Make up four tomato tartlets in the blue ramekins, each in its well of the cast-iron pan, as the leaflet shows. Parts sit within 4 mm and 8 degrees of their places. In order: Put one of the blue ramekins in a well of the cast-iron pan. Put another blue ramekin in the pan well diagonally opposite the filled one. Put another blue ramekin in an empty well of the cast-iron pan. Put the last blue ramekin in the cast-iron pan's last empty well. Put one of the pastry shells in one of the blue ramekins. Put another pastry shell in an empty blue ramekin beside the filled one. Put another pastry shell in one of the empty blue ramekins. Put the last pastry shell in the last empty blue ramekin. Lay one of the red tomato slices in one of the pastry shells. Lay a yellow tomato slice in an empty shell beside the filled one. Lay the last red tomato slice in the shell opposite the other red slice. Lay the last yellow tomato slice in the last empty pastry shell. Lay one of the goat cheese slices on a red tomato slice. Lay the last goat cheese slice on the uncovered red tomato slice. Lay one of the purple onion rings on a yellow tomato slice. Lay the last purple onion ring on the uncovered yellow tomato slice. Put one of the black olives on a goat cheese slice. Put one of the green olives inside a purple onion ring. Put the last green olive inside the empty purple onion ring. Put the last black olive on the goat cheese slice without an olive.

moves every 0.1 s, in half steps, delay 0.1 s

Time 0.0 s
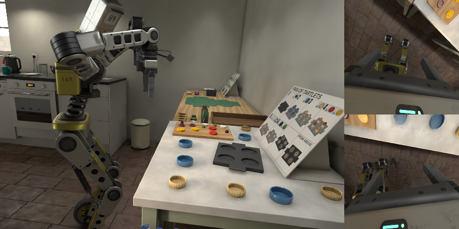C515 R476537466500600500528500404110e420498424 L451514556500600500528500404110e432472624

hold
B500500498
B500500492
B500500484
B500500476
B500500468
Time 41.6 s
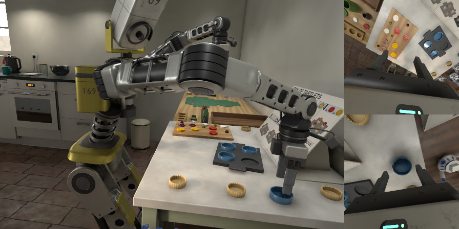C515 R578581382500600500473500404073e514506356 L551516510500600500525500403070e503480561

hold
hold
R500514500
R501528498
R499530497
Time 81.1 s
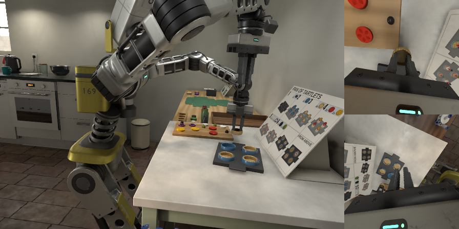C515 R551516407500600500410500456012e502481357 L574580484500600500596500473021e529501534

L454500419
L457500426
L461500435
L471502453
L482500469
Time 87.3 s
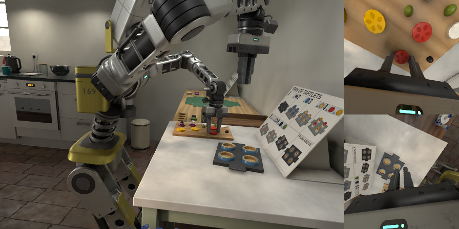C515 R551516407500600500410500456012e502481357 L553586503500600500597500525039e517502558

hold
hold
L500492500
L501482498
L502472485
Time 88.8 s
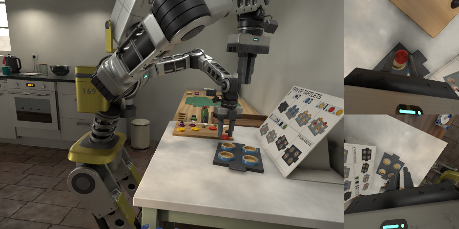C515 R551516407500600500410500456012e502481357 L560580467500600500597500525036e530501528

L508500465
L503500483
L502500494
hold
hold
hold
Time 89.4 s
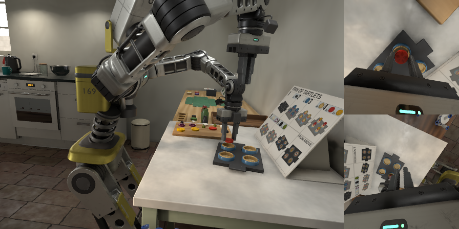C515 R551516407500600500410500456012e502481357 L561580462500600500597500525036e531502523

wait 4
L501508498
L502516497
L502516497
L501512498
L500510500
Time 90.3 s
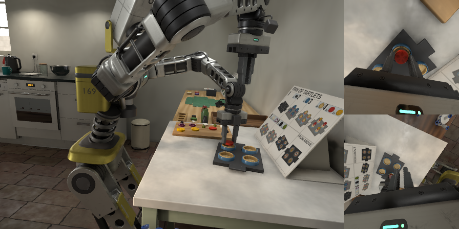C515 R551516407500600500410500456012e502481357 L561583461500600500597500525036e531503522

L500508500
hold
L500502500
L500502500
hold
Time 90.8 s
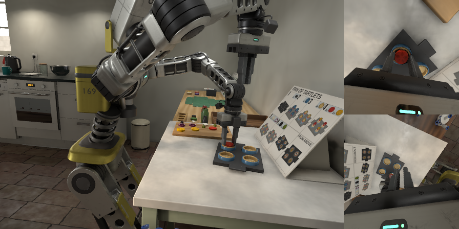C515 R551516407500600500410500456012e502481357 L561584461500600500597500525036e532504522

hold
L498500499500500500512
hold
L500500500
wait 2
L500492500
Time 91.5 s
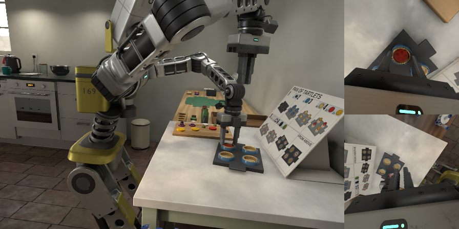C515 R551516407500600500410500456012e502481357 L561584461500600500597500525048e532504522

L499482502
L493478515500490500500
L484480533500480500506
L472486551500472500500
L463492566500468500500
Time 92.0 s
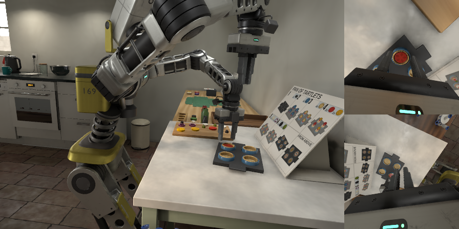C515 R551516407500600500410500456012e502481357 L558580466500600500594500535054e530501526

L457498579500468500500
L454500587500466500500e463476581
L453500589499466502500
L450498589501466503500
L450498589502468501500
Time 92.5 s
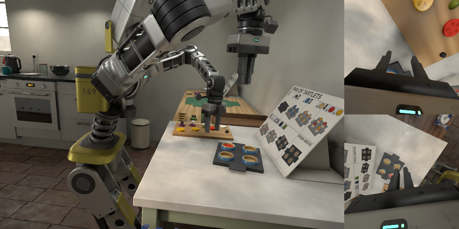C515 R551516407500600500410500456012e502481357 L546579488500600499578500562054e522495547

L452500588502468501500
L456500584502466501500e438524584
L460500574502468501500e437536576
L470502555502476501500e450536556
L483500534500484500500
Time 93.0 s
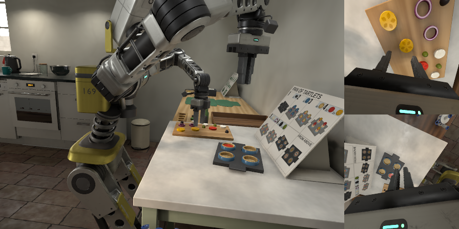C515 R551516407500600500410500456012e502481357 L534579510500600500556500583054e505499570

L491500518500490500500
L496500510
L498500503
L499500502
hold
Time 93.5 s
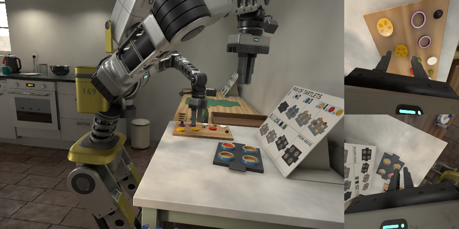C515 R551516407500600500410500456012e502481357 L532579514500600500551500586054e500502575

hold
hold
L498514499
L497528498
L496530500
L498524499
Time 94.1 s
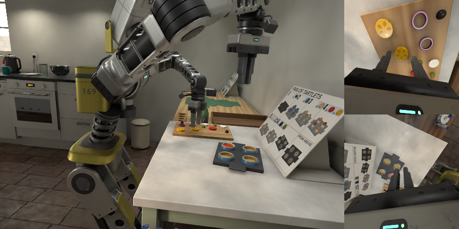C515 R551516407500600500410500456012e502481357 L532583514500600500551500586054e500503574

L500518500e504520500
L500514500e502520504
Le501512503
hold
hold
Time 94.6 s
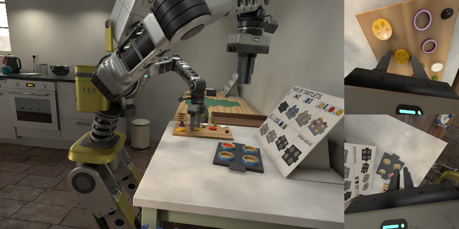C515 R551516407500600500410500456012e502481357 L532586514500600500551500586054e501507575

hold
L500500500500500500481
hold
hold
hold
hold
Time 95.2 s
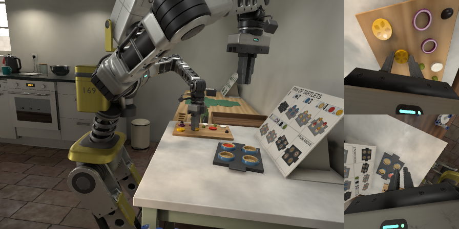C515 R551516407500600500410500456012e502481357 L532586514500600500551500586037e501507575

hold
L500492500
L503482499
L509474489
L519470477
L536476459
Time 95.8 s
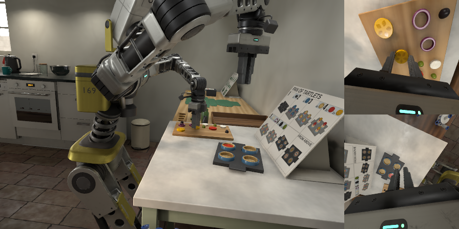C515 R551516407500600500410500456012e502481357 L532583513500600500551500586036e502506574

L545486443
L554494433
L559498429
L560502427e556492422
L560502427e550494421
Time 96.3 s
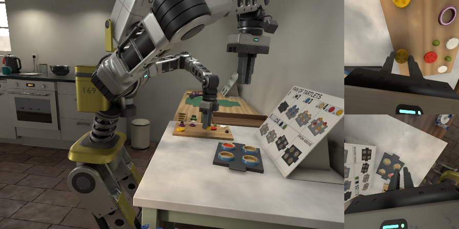C515 R551516407500600500410500456012e502481357 L545579498500600500551500586036e516503560

L560500427e545508425
L560500427e541514424
L560500427e535510418
L560500427e531512413
L560500427e526520415
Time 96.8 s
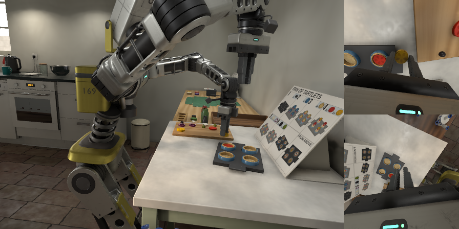C515 R551516407500600500410500456012e502481357 L563580476500600500551500586036e530505533

L559500429
L556502434
L551500442
L537500460
L522500476
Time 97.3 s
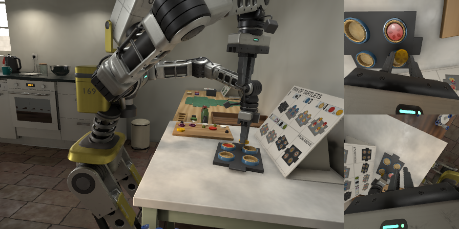C515 R551516407500600500410500456012e502481357 L578580458499600500551500586036e533511511

L512500489
L506500494
hold
hold
hold
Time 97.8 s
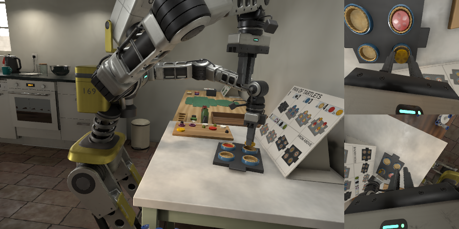C515 R551516407500600500410500456012e502481357 L580580455500600500551500586036e533512508

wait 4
L503508499
L503516499
L503516499
L501512498
L501510498
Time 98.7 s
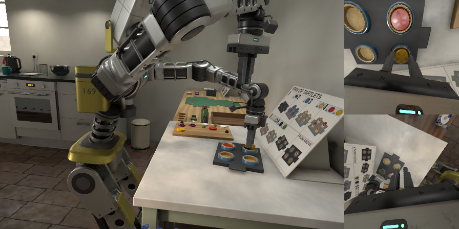C515 R551516407500600500410500456012e502481357 L581582455500600500551500586036e533514508

L500508500
L500504500
L500502500
L500502500
L500502500
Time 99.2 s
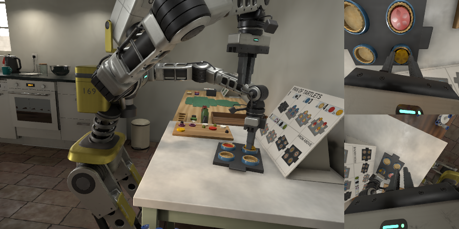C515 R551516407500600500410500456012e502481357 L581584455500600500551500586036e533515507

hold
hold
L500500500500500500512
hold
hold
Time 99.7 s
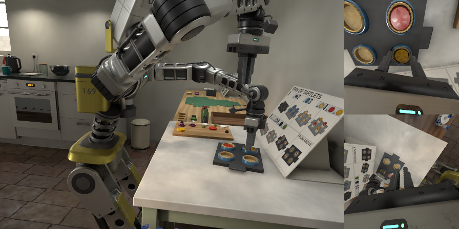C515 R551516407500600500410500456012e502481357 L581584455500600500551500586048e533515507

hold
L500498500
L500492500
L499484502
L493478515
L486478534500500500506
L479484555
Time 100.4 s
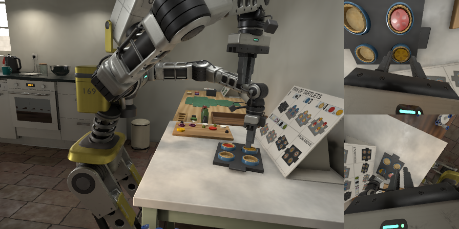C515 R551516407500600500410500456012e502481357 L580581456500600500551500586048e533513509

L474492571
L470498585
L466500592
L463500595
L463500595
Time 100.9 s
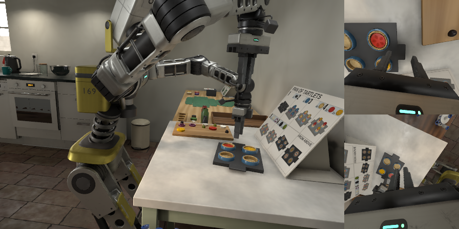C515 R551516407500600500410500456012e502481357 L573579476501600500551500586054e530508532

L463500595e461484584
L463500595e456488581
L463498595
L464500593
L466500587
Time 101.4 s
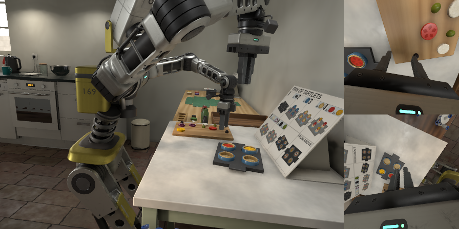C515 R551516407500600500410500456012e502481357 L562579505501600499551500586054e516505561

L471500576
L478500557
L486500536
L493500519
L496500510
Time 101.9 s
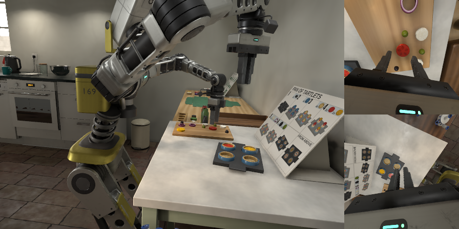C515 R551516407500600500410500456012e502481357 L556579520500600500551500586054e506506571

hold
hold
L500500500
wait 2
L499514497
L499528497
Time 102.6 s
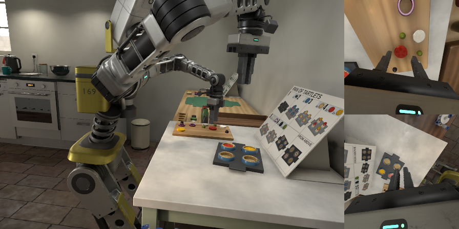C515 R551516407500600500410500456012e502481357 L555579521500600500551500586054e506507571

L499530497
L499526497e510504492
L500518500
L500512500
hold
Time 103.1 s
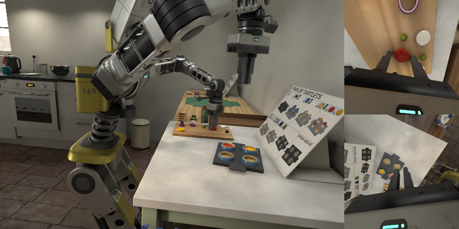C515 R551516407500600500410500456012e502481357 L555586521500600500551500586054e508508570

L500502500
L500500500500500500481
hold
hold
hold
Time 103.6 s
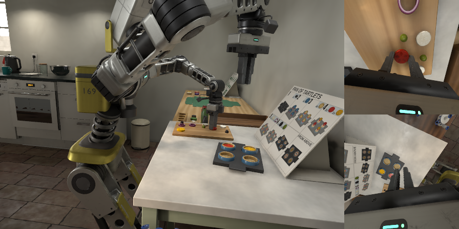C515 R551516407500600500410500456012e502481357 L555586521500600500551500586038e508509570

hold
hold
L500492500
L502482497
L504472486
L507470471
